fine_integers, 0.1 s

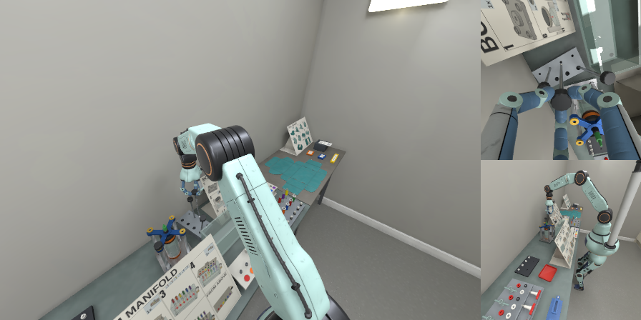R 575 -135 268, 0 0 -100, -65 76 0, 23, tips 0 -18 146, 17 10 146, -18 10 146. Base. Camera 29 143 804, 57 -63 -53, -74 -67 0
57496,-13498,26792,-10833,29484,8,2278,0,-1846,14565,1673,963,14594,-1764,1027,14604,0,0,0

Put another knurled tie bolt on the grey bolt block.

57496,-13498,26292,-10862,29473,2,792,0,-192,13774,-731,-313,13013,523,-92,13210,-9,0,0
